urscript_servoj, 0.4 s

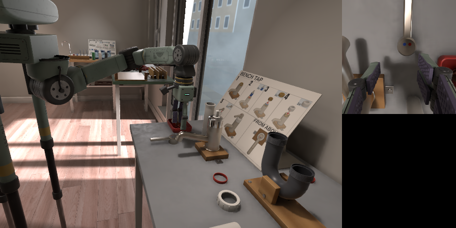R joints -47 103 78 106 75 97 109, 691 -62 96, 1 0 -100, -16 99 0, 54. Torso joints 600. Base. Camera 546 -754 402, 14 92 -37, 99 -13 7
servoj([-0.8263, 1.7970, 1.3660, 1.8557, 1.3034, 1.6949, 1.9086])
rq_move(140)
set_torso([0.600])
set_base([0.000, 0.000, 0.0000])

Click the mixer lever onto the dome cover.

servoj([-0.8861, 1.7476, 1.4096, 1.9555, 1.3448, 1.6526, 1.8851])
